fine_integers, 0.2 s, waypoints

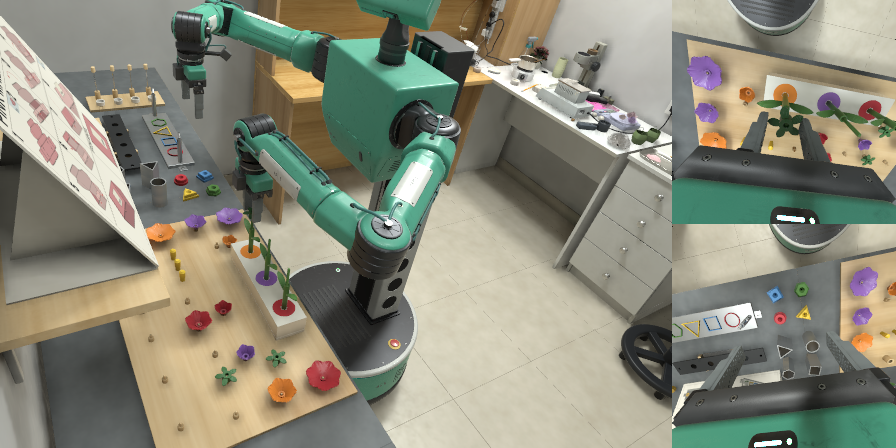R 496 -265 267, 0 0 -100, 2 100 0, 110. L 483 138 186, -1 1 -100, 0 100 1, 42. Base. Camera 880 1002 922, -47 -63 -62, -86 50 15
49582,-26476,26722,268,31401,46,11000,48293,13789,18625,-70,-31316,-139,4198,0,0,0

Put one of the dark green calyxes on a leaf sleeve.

49586,-26503,26699,270,31404,33,11000,48204,13784,16447,-77,-31314,-138,4158,-13,4,3
